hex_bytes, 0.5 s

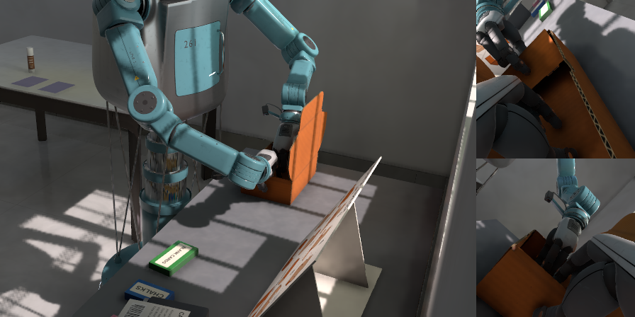R 112 710 1394, 21 86 47, 35 -52 78, 18, tips 15 23 125, 15 68 126, 6 44 71. L 159 745 1517, 7 100 -4, 25 2 97, 18, tips 15 -24 124, 15 -69 125, 6 -44 74. Base. Camera 763, 2 42 91, 100 -5 0

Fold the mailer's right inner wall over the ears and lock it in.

7FE7B088D83E7EB80BFFF8098397EA80B7AE7EC8018077DB800800800800800800D57800800800800800800800800800800800800
